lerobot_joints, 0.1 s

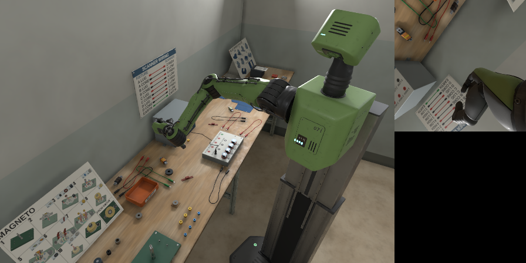R joints -33 75 101 -104 22, 214 -677 331, -73 -69 -3, 66 -69 -28, 13, tips 17 27 106, 17 67 108, 6 43 74, -10 40 66. Torso joints 897. Base. Camera 779 229 1059, -52 -60 -61, -75 66 -1
{"j1.pos": -32.8, "j2.pos": 74.9, "j3.pos": 100.9, "j4.pos": -103.6, "j5.pos": 22.1, "grip.pos": 13, "thumb_x.pos": 17.2, "thumb_y.pos": 27.1, "thumb_z.pos": 106.2, "index_x.pos": 17.4, "index_y.pos": 66.6, "index_z.pos": 107.5, "middle_x.pos": 6.5, "middle_y.pos": 43.4, "middle_z.pos": 73.8, "ring_x.pos": -10.1, "ring_y.pos": 40.2, "ring_z.pos": 65.9, "t1.pos": 897.3, "forward.pos": 0.0, "left.pos": 0.0, "turn_left.pos": 0.0}

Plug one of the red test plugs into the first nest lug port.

{"j1.pos": -32.8, "j2.pos": 74.9, "j3.pos": 100.9, "j4.pos": -103.6, "j5.pos": 22.1, "grip.pos": 13, "thumb_x.pos": 17.2, "thumb_y.pos": 27.0, "thumb_z.pos": 106.2, "index_x.pos": 17.0, "index_y.pos": 66.1, "index_z.pos": 107.4, "middle_x.pos": 6.5, "middle_y.pos": 43.5, "middle_z.pos": 73.9, "ring_x.pos": -10.1, "ring_y.pos": 40.0, "ring_z.pos": 65.1, "t1.pos": 894.3, "forward.pos": 0.0, "left.pos": 0.0, "turn_left.pos": 0.0}
